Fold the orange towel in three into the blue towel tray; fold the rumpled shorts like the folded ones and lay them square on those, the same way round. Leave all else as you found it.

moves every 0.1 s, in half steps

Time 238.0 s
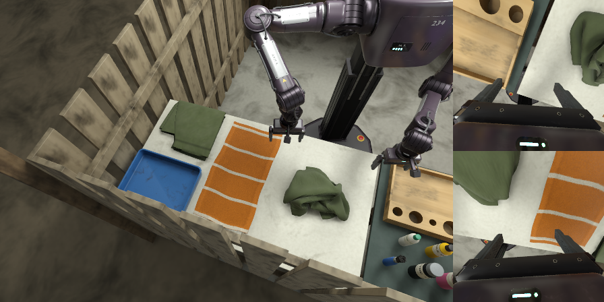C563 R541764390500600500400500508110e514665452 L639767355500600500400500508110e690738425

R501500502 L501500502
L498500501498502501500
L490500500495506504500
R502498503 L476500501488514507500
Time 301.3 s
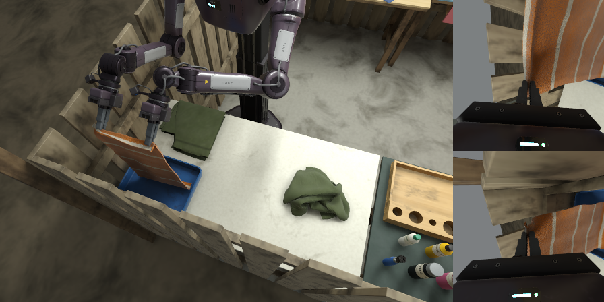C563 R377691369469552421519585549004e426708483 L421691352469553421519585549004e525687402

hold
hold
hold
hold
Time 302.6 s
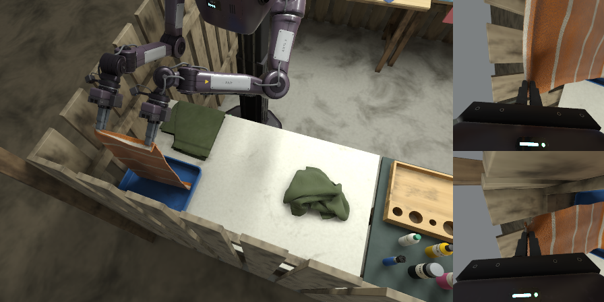C563 R377691369469552421519585549004e426708483 L421691352469553421519585549004e525687402

R502490506 L504488505
R503480510 L506478508497500500500
R504474512498500501500 L506474511496500501500
R504474512497500502500 L506476511
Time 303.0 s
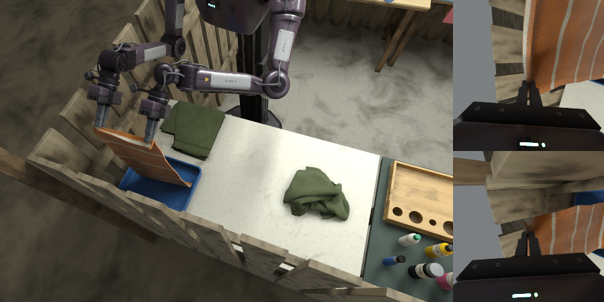C563 R377687370469552420519585549004e426708483 L422687353468552420519586548004e525686402

R504478512 L507478509
R504480512497502500500 L506482511498500501500
R504484512 L507486512
R506490513498500501500 L509490511497498500500
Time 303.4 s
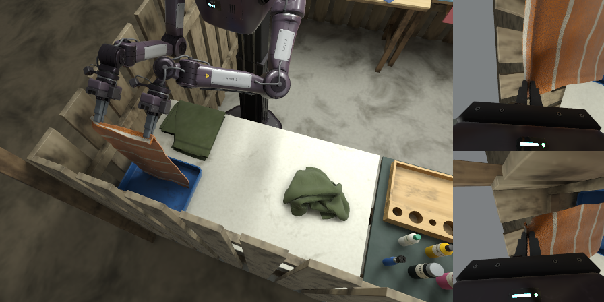C563 R378683372469551420519586547004e427708483 L422684355468551420518586547004e525685401

R507494515498500501500 L507494512
R505498516 L508496514
R505498516 L508498514498500501500
R505498516 L507500515
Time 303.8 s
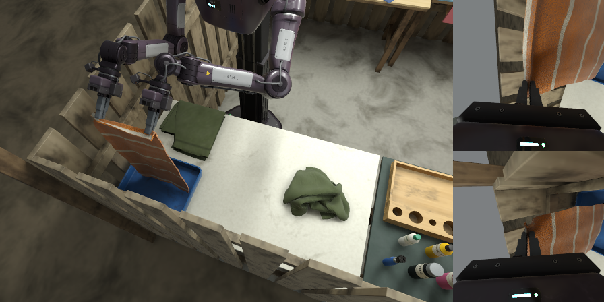C563 R379683375469550419518587547004e428709484 L424683358468550419518587547004e527685401

R505498516498500501500 L508498517
R506498518 L508498517
R506500518 L508498517497500500500
R506498518 L510498515
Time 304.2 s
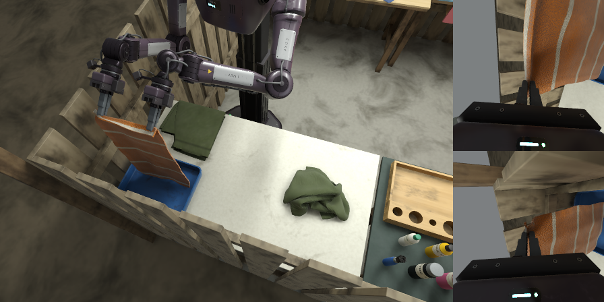C563 R380683378469549419518587546004e430711486 L425683361468549419518587546004e528684400

R508498519 L511500517
R509500521 L510500520
R507500522498502501500 L510500520
R507498522 L509500521
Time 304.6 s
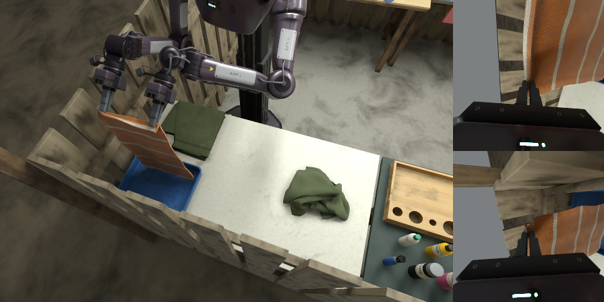C563 R382682382468549419517587546004e432712488 L426682365468549419518587546004e529684399

R507500522 L509500521
R507500522e507504512 L510500520
R509500521e507504512 L510500520
R509498524e510506513 L510500523
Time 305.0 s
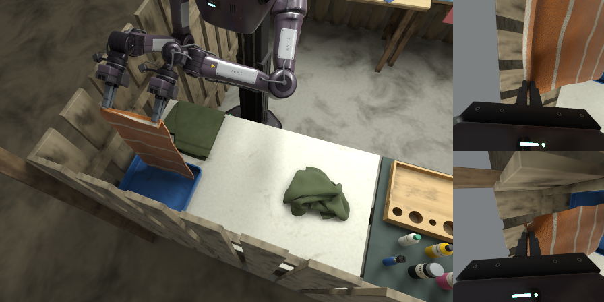C563 R384682386468549419517587546004e434713491 L428682369468549419518587546004e530683399

R510498525e511506511 L511500524
R510500525e514506512 L511498524
R508500527e514504512 L511498524e503484490
R507500525e514504512 L512500521e503484490
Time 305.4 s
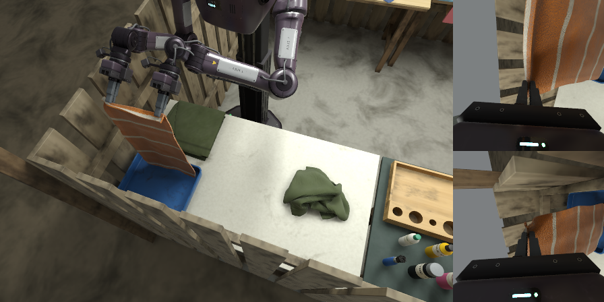C563 R385682391468549419517587546004e438714493 L430682374468549419518587546004e531681398

R505500516e508502507 L508500514e502492496
Re500502503 Le500498497
L501500502498498501500
hold
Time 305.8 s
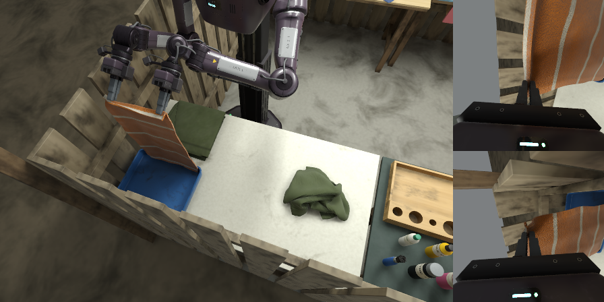C563 R386682392468549419517587546004e439715494 L430682375468549419517587545004e531680397

hold
R501498504
hold
hold
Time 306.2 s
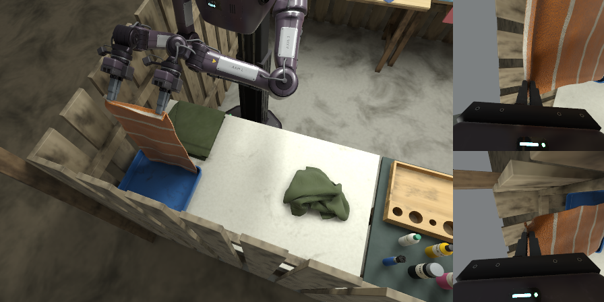C563 R386682393468549419517587546004e440715494 L430682375468548419517587545004e531680397

hold
hold
hold
hold
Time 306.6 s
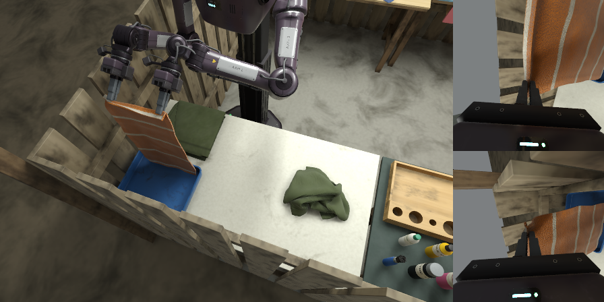C563 R386682393468549419517587546004e440715494 L430682375468548419517587545004e531680397

hold
hold
hold
hold
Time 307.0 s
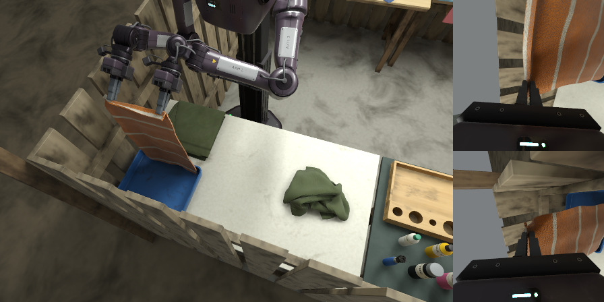C563 R386682392468549419517587546004e440715494 L430682375468548419517587545004e531680397

hold
hold
hold
hold
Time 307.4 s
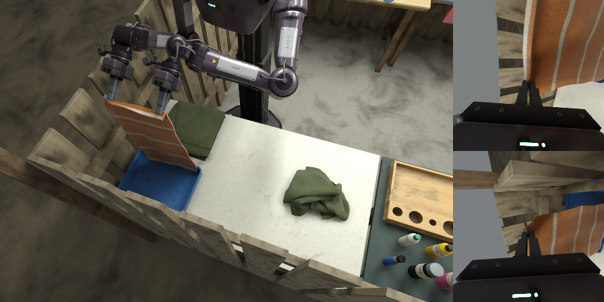C563 R386682393468549419517587546004e440715494 L430682375468548419517587545004e531680397

hold
hold
hold
hold
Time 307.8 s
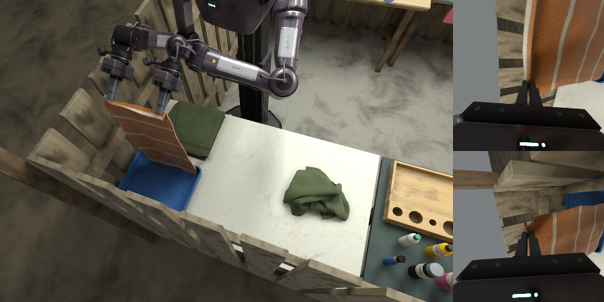C563 R386682393468549419517587546004e440715494 L430682375468548419517587545004e531680397

hold
hold
hold
hold
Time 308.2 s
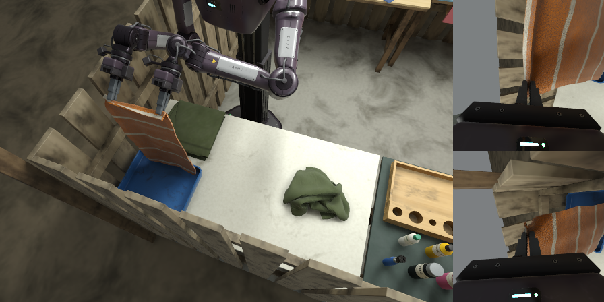C563 R386682392468549419517587546004e440715494 L430682375468548419517587545004e531680397

hold
hold
hold
hold
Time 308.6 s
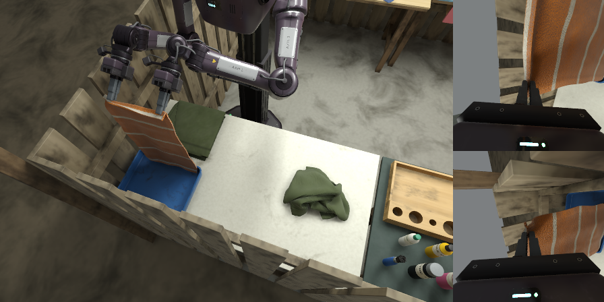C563 R386682392468549419517587546004e440715494 L430682375468548419517587545004e531680397

hold
hold
hold
R498502497 L501504494
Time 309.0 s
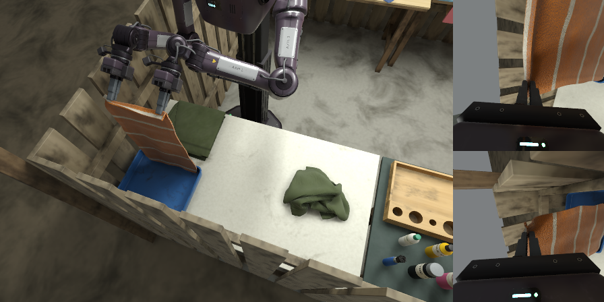C563 R386682392468549419517587546004e440715494 L430682375468548419517587545004e531680397

R495506491 L499508488
R496508488 L497508487
R494508489 L496508488502500499500
R494508489 L496508488
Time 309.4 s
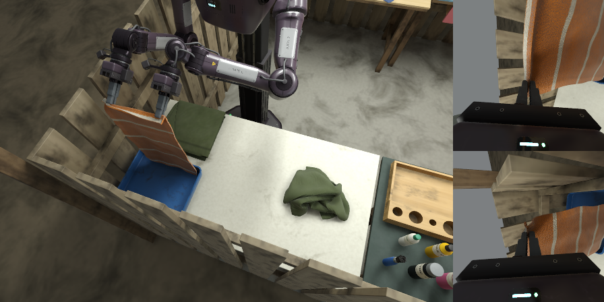C563 R385684390468549419517587546004e437715494 L429684372468549419518587546004e531681398

R494508489502500499500 L496508488
R494506489e483496495 L497508487
R496506488e480498500 L497510487
R494508489 L497510487
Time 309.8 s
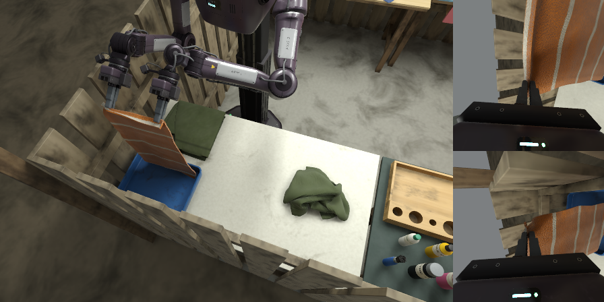C563 R384686387469550419518587547004e435714493 L428686369468549419518587546004e531682398

R496508488 L497508487502500499500
R495510484 L496510482
R491514479 L493516478
R490516477 L491518476
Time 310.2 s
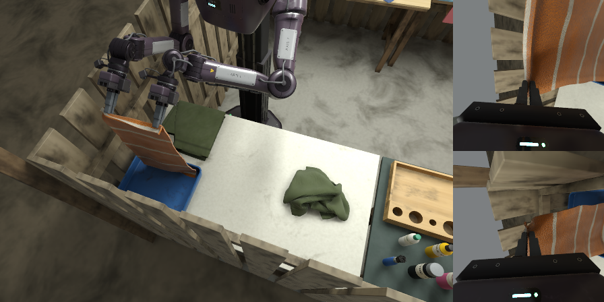C563 R382688383469550419518587547004e432713492 L427688365468550420518586547004e530684400

R490516477 L491516476
R491516479 L491516476
R491516479 L493518478
R491516482 L494518479
